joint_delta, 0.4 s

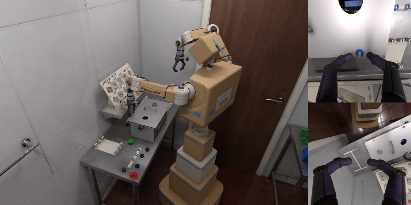R joints 143 8 -114 97 -69 50 92, 349 -117 502, 0 0 -100, 9 100 0, 33, tips 0 -25 130, 0 24 130. L joints 92 20 -116 58 -69 15 62, 491 287 210, 0 0 -100, -38 93 0, 34, tips 0 26 146, 0 -25 147. Torso joints 647. Base. Camera -549 1086 1173, 58 -60 -55, -71 -70 0

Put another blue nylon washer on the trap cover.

R500500500500500500500499i500500500 L509503504507491501502501t500501500i500499500 B500500500
